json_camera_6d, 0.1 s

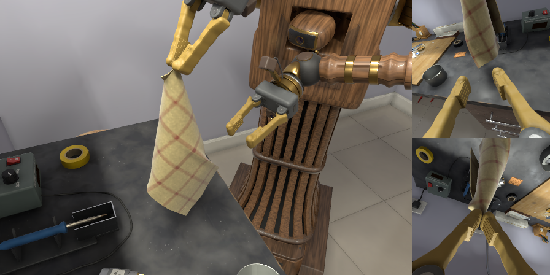R -35 -105 447, -46 84 29, 55 53 -64, 1. L 72 -9 625, -69 66 -31, -69 -46 57, 36. Camera 1261, 2 -79 -62
{"right": {"position": [-0.035, -0.105, 0.447], "rotation": [0.691, 0.139, 0.709, 0.555, 0.527, -0.644], "gripper": 0.001}, "left": {"position": [0.072, -0.009, 0.625], "rotation": [-0.231, -0.601, -0.765, -0.685, -0.458, 0.566], "gripper": 0.036}}

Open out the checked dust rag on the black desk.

{"right": {"position": [-0.035, -0.105, 0.447], "rotation": [0.691, 0.139, 0.709, 0.554, 0.527, -0.644], "gripper": 0.003}, "left": {"position": [0.072, -0.009, 0.625], "rotation": [-0.231, -0.601, -0.765, -0.685, -0.458, 0.566], "gripper": 0.036}}
